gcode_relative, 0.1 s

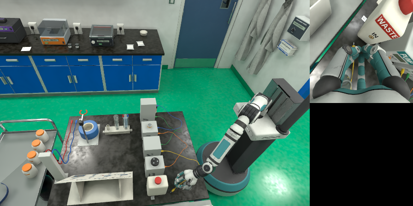R 728 407 91, 69 6 -73, -14 -97 -21, 10, tips 0 -12 147, 12 -4 147, 7 10 147, -8 12 147, -14 -4 147. Base. Camera 1031 849 1330, -14 -69 -71, -99 12 8

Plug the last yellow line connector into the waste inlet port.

G91 G1 X-0.2 Y-0.2 Z0.5 A0.0 B0.0 C0.0 S6.4
M100 (ring) 0.8 -1.2 -0.7
